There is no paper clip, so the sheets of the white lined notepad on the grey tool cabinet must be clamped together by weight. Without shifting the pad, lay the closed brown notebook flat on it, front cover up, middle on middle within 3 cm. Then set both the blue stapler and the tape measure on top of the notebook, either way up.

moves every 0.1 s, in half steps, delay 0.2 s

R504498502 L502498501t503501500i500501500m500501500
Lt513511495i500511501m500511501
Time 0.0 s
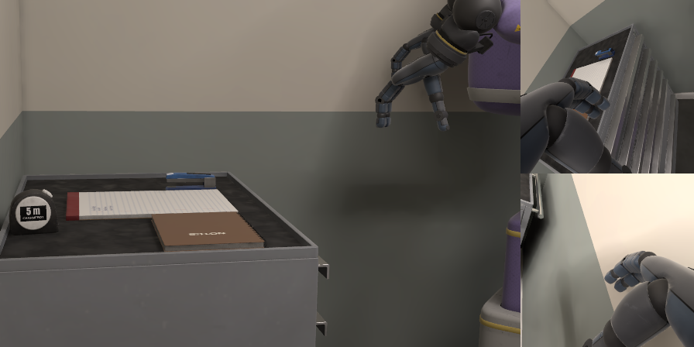C510 R593514714500600500414500551083t517489604i526592607m507592607e671509731 L562528560500600499586499448083t517511604i526408607m507408607e649492568

L504496502t513516492i500517502m500517502
R502498501 L504496502t512515492i500517501m500517501
Lt511509494i500516500m500516500
Lt512504495i500515499m500515499
Lt512505493i500513499m500513499
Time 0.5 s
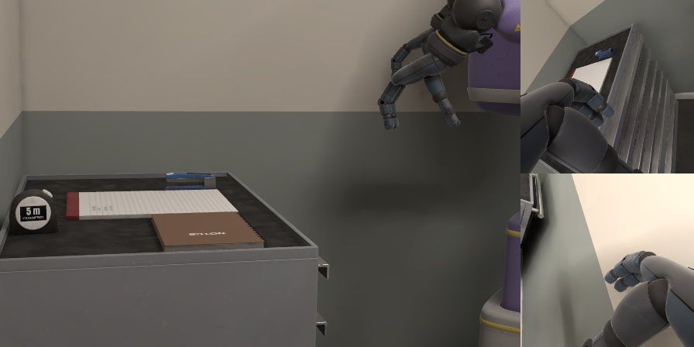C510 R593514714500600500414500551083t517489604i526592607m507592607e671509731 L562528560500600499586499448082t531523598i526425608m507425608e649492568

Lt512505493i500512499m500512499
Lt509502496i500510499m500510499
hold
Lt508500497
Lt511500494
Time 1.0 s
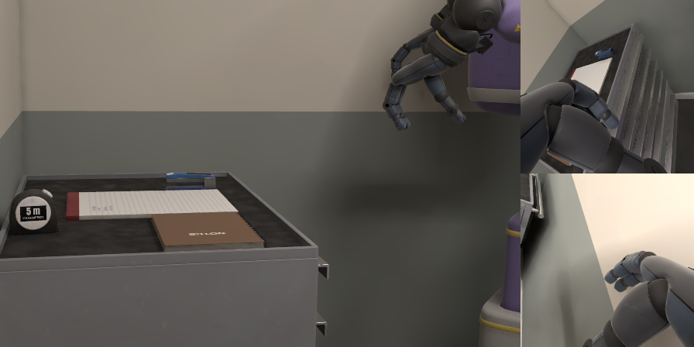C510 R593514714500600500414500551083t517489604i526592607m507592607e671509731 L562528560500600499586499448066t549526592i526444607m507444607e649492568

Lt512501493
Lt511500493
Lt508500494
Lt509499493
L505494503t507499495
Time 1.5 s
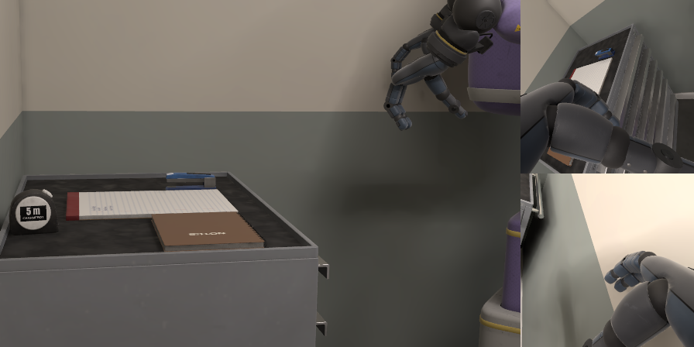C510 R593514714500600500414500551083t517489604i526592607m507592607e671509731 L562528560500600499586499448063t564525585i526446606m507446606e649492568

hold
Lt504499498
Lt505499497
Lt506499495
Lt508498492
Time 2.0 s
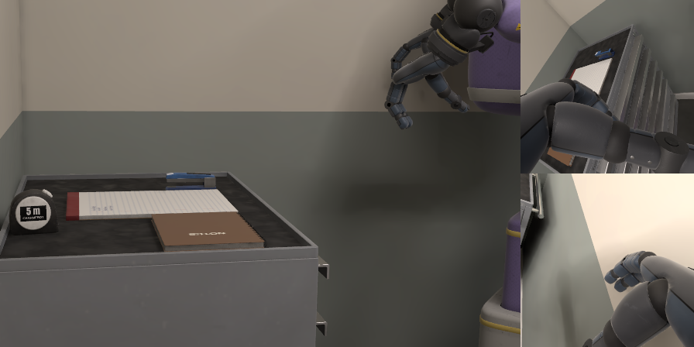C510 R593514714500600500414500551083t517489604i526592607m507592607e671509731 L562528560500600499586499448061t574523579i526446606m507446606e649492568

R502502501500498500500 Lt509498491
R500508500497494501500
R497520496496490503500e517506497 Lt505498495
R496530494494486504500e525508494 Lt507497492
R495540491491484505500e530508492 Lt507497491
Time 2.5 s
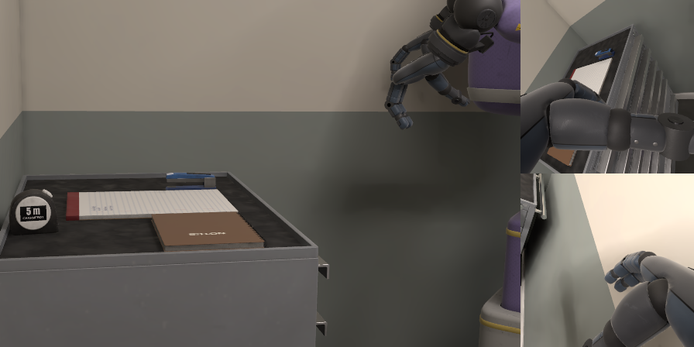C510 R592516714500600499412500548083t517489604i526592607m507592607e673510731 L562528560500600499586499448057t586519569i526446606m507446606e649492568

R496548489490480506500e536510495 Lt506497492
R499554488489478508500e543510494 Lt506497492
R501558487487478509500e547510493 Lt505497493
R506560487485480513500e550508493 Lt504497493
R510560489484482515500e554506492 Lt505497490
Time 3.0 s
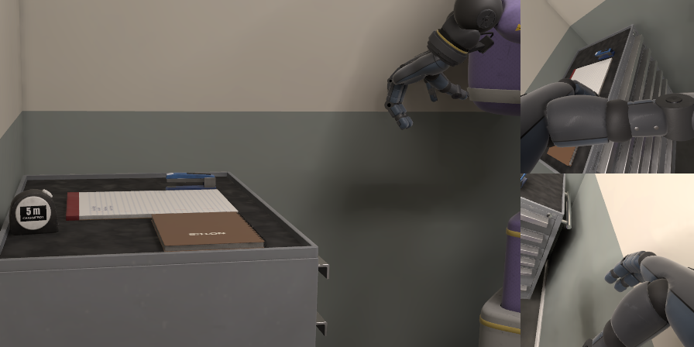C510 R591528710496599490406499533083t517489604i526592607m507592607e680512729 L562528560500600499586499448051t595513558i526446606m507446606e649492568

R513558491486486516500e553504492 Lt505497491
R518554495485490517500e553502492 Lt503497493
R521548497487492518500e551502491 Lt504497490
R522542501490496517500e545500493 Lt503500488
R522536504491498515500e540498495 Lt502500491
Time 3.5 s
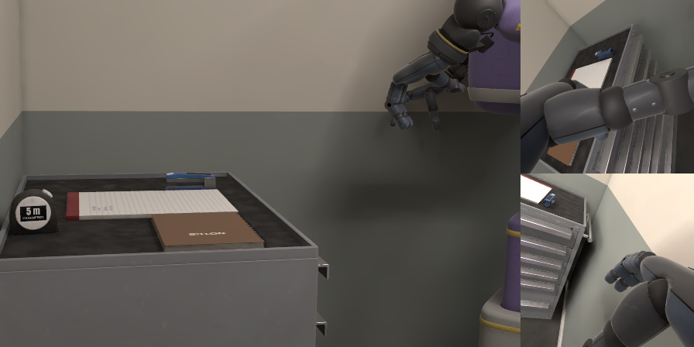C510 R593544707485596475403490520083t517489604i526592607m507592607e694514727 L562528560500600499586499448044t602506548i526446606m507446606e649492568

R521528508491500514500e534496494 Lt502499489
R518522509495502511500e527498495 Lt502497488
R514514507497502507500e519498498 Lt502496489
R509508504e512498499
hold
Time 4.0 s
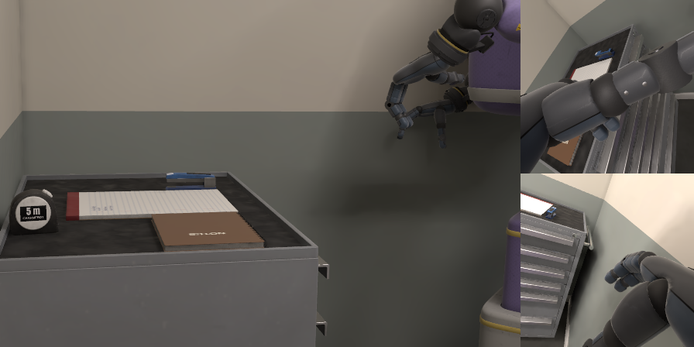C510 R598552708474591469404479520083t517489604i526592607m507592607e705513726 L562528560500600499586499448039t606501531i526446606m507446606e649492568

hold
hold
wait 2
R503496504
hold
hold
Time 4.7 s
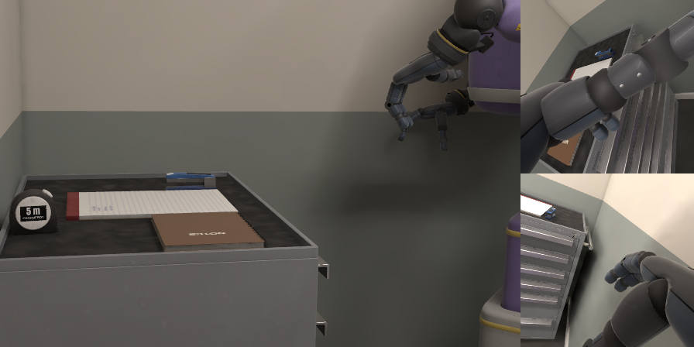C510 R598553708473591468404479521083t517489604i526592607m507592607e706513726 L562528560500600499586499448038t607500527i526446606m507446606e649492568

hold
R502498501 L484498501500488504500
L462498502501476507500
L446498503500468509500
L437498502499462511500
L430498503501456512500
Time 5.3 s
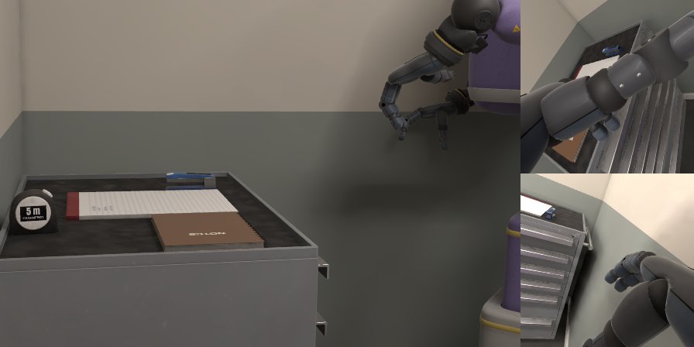C510 R599553708473591468404479521083t517489604i526592607m507592607e706513726 L558528560498600500590502456038t607500527i526446606m507446606e648494570

L426498503500454513500
L423498504500452513500
L423498504500452513500
L426498503500454513500
L427498501500454513500
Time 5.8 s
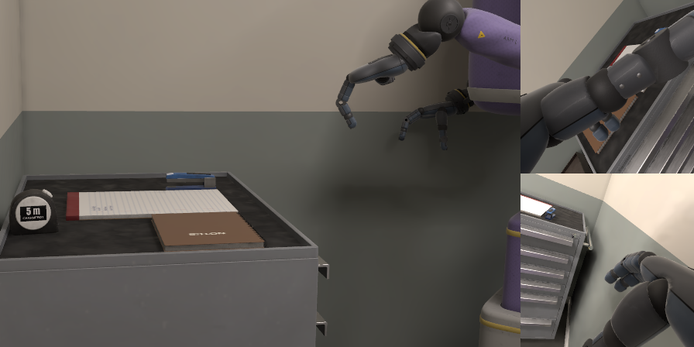C510 R598553708473591468404479521083t517489604i526592607m507592607e706513726 L539528560487599497599512494038t607500526i526446606m507446606e636502578

L435498502501458512500
L443498504499464511500e437518563
L454498503498470508500
L466496502499478506500
L485496499498488504500
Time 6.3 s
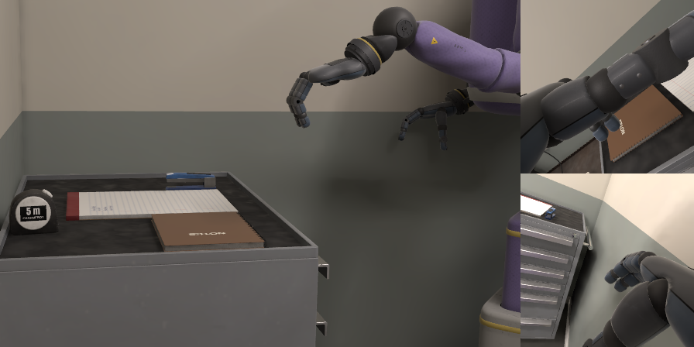C510 R598553708473591468404479521083t517489604i526592607m507592607e706513726 L518529560478597491590524535038t607500526i526446606m507446606e616509596

L498496499499496502500
hold
hold
hold
hold
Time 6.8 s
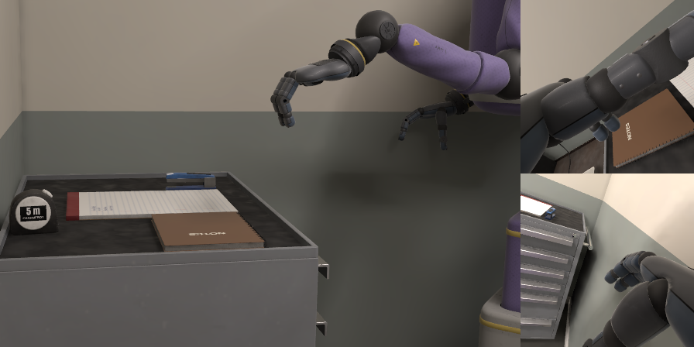C510 R598553708473591468404479521083t517489604i526592607m507592607e706513726 L514529560477597489587526542038t607500526i526446606m507446606e613509599

R504500502
R504504502e501506498 Le498506499
R504506502e501510498
R503508499e501512498
R503510499e500514500 Le497512496
R503514499e500516500 Le497514496
R504516502e500518500 Le495516496
